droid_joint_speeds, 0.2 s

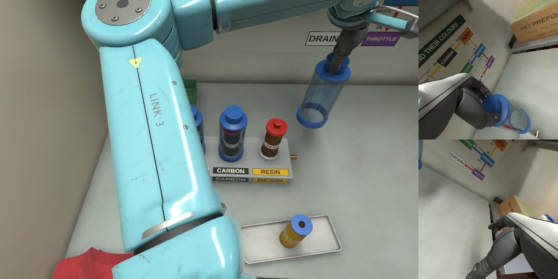R joints 95 37 -89 124 54 -89 87, 460 -106 258, 0 0 -100, 100 0 0, 96, tips 15 -12 123, 21 106 124, 4 106 125. L joints 113 54 -96 102 74 -71 50, 557 266 346, 0 0 -100, -100 1 0, 35, tips 15 -22 124, 21 -73 125, 3 -72 125. Torso joints 349. Base. Camera 70 256 671, 48 32 -82, 53 -85 -2

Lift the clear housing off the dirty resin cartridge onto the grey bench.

[0.03, 0.00, 0.02, 0.01, 0.04, -0.02, -0.01, 0.00, 0.000, 0.000, 0.000, 0.000, 0.000, 0.000, 0.000, 0.000, 0.000, -0.26, -0.40, -0.27, -0.30, -0.30, 0.40, 0.28, 0.79, 0.000, 0.000, 0.000, 0.000, 0.000, 0.000, 0.000, 0.000, 0.000, -0.014, 0.000, 0.000, 0.00]
